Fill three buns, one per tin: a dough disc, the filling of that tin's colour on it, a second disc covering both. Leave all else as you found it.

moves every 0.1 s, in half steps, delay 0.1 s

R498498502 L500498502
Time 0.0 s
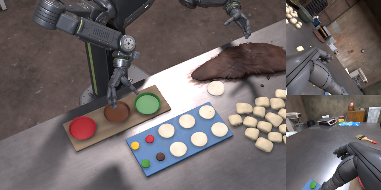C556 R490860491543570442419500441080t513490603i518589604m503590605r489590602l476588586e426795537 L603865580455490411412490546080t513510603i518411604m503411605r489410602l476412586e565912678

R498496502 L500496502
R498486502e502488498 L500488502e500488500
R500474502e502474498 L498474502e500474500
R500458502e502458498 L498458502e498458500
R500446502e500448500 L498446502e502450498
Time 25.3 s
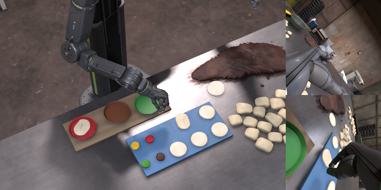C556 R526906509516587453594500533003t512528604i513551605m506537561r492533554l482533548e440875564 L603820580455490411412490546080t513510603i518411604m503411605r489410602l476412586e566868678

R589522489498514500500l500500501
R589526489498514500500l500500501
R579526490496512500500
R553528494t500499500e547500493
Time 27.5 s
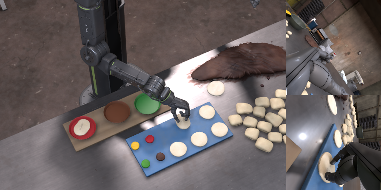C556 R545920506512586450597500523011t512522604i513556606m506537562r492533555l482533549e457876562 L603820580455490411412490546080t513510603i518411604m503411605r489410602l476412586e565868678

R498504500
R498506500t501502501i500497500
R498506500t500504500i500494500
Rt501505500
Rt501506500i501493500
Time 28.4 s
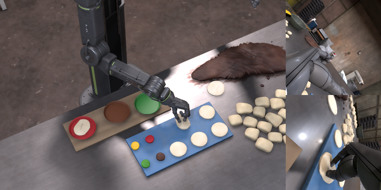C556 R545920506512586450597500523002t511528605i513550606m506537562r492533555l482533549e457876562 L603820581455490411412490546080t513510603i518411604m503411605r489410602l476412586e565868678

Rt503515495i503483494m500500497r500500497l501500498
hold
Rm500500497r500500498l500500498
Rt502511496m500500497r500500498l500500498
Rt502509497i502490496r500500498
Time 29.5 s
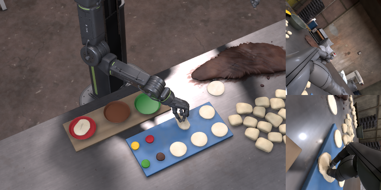C556 R545919506512586450597500523000t512531604i514544605m506537555r491534549l482534544e457876562 L603821580455490411412490546080t513510603i518411604m503411605r489410602l476412586e565868678

R486440503500502500500r500501500
R467424508l500500501
R437426513m500500501
R404444517502502500500e418496518
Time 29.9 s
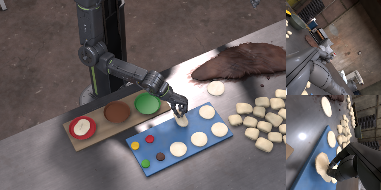C556 R541909507512586450597500522000t512531604i514544605m506537555r492535549l482534545e452876562 L603820580455490411412490546080t513510603i518411604m503411605r489410602l476412586e565868678

R380468521504502500500
R368486524504504502500
R364494526
R364498526504504502500e381466541
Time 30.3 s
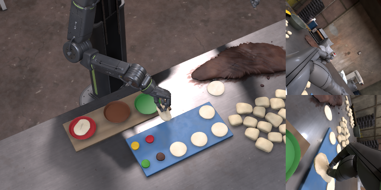C556 R521905510510587451598500521000t512531604i514544605m506537555r492535549l482534545e434874567 L603820580455490411412490546080t513510603i518411604m503411605r489410602l476412586e565868678

R364500526e382458545
R364500524504504500500e386450550
R362500524e388440550
R362500524504504500500e394430550
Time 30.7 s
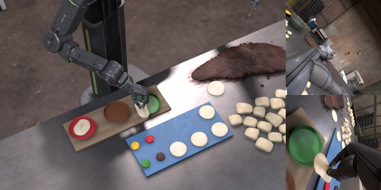C556 R499905514510588453598500519000t512531604i514544605m506537555r492535549l482534545e415866575 L603820580455490411412490546080t513510603i518411604m503411605r489410602l476412586e566868678

R372514522e410430549
R392536520504502502500
R421556514502502502500
R453564509
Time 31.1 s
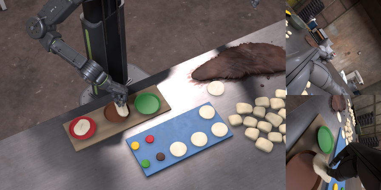C556 R480909518509589455598500518000t512531604i514544605m506537555r492535549l482534545e402856581 L603820580455490411412490546080t513510603i518411604m503411605r489410602l476412586e566868678

R478556504
R492540503
R498522502t501506499
hold
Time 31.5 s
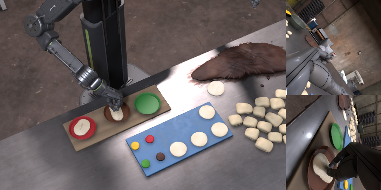C556 R477917518508589455598500518000t512531604i514544605m506537555r492535549l482534545e402856582 L603820580455490411412490546080t513510603i518411604m503411605r489410602l476412586e566868678

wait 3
Ri501495498
Rt501502499i500499499m500500503r500500502l501499502
R498494500t501499500i499503500m499500505r500498503l500500503
R498490502t501498500i499504500m499500505r500499505l500500503
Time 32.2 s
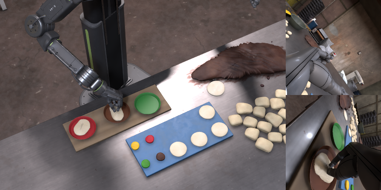C556 R477917518508589455598500518000t512532604i514546605m506537558r492535551l482534546e402856582 L603820580455490411412490546080t513510603i518411604m503411605r489410602l476412586e566868678

R498484502t500497501i499504501m500500504r500499504l500500502
R500480502t500498500m500500502
R500472502t500499500i500501500r500500502l500500501
R500466502m500500501r500500501l500500501
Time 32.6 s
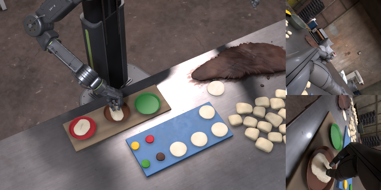C556 R477914518508589455598500518001t512529604i513549606m505537562r492534555l482534548e401855582 L603820580455490411412490546080t513510603i518411604m503411605r489410602l476412586e566868678

R498464500
R500464500e496496504
R500474502
R500486502
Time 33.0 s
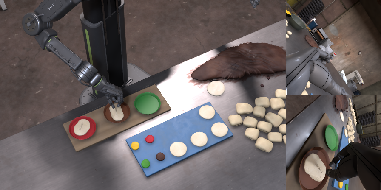C556 R477909518508589455598500517001t513529604i513549605m505537563r492534556l482534549e400854582 L603820580455490411412490546080t513510603i518411604m503411605r489410602l476412586e566868678

hold
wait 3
R512496501500498500500t500494500i499506500
R528492500500496500500t500491500i499509500
R552490500498494500500
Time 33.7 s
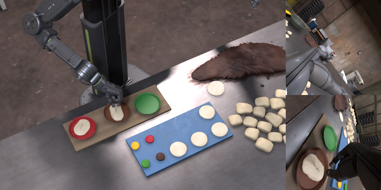C556 R478908518508589455598500518004t513527604i513551605m505537563r492534556l482534549e401855582 L603820580455490411412490546080t513510603i518411604m503411605r489410602l476412586e566868678

R574488500498492500500
R596490499498488500500i500502500
R614492499496486498500e574556453
R626496499496484498500e586558450
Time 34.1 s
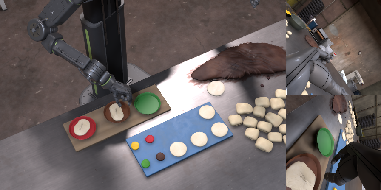C556 R491907518510588454597500523014t512521604i513558605m505537563r492534556l482534549e409862576 L603820580455490411412490546080t513510603i518411604m503411605r489410602l476412586e566868678

R630500500496484498500e596556451
R632500500498484498500e602550450
R632500500496484498500e606542452
R632500502496484498500e608536456
